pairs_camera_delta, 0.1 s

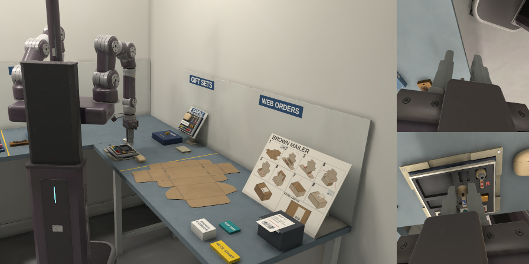R -385 47 2034, -4 96 29, 53 27 -80, 17. L -783 -40 2040, -4 96 29, 14 29 -95, 30. Base. Camera 742, 4 -95 -29

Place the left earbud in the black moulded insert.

R: position x=-1 y=+14 z=+3 rotation rx=+1.9 ry=-0.7 rz=-2.6 grip=-6 | L: position x=+0 y=+0 z=-1 grip=+1 | base forward=+0 left=+0 turn_left=+0.0
